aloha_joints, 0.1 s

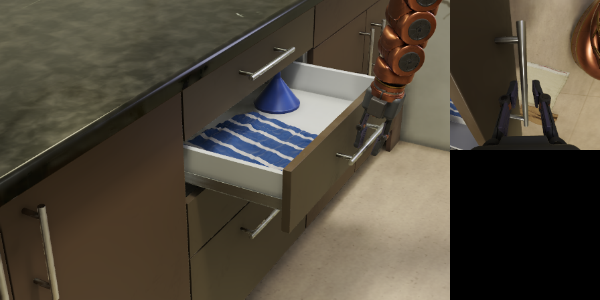R joints -69 19 -8 30 -16 -3 132, 210 462 34, 12 19 -97, -53 -82 -23, 28. Torso joints 514. Camera -1191 815 779, 88 -3 -47, -4 -100 -2
[-1.202, 0.340, -0.141, 0.516, -0.277, -0.057, 2.312, 0.29, 0.514]

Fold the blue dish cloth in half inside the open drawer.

[-1.230, 0.308, -0.075, 0.521, -0.327, -0.023, 2.262, 0.29, 0.514]
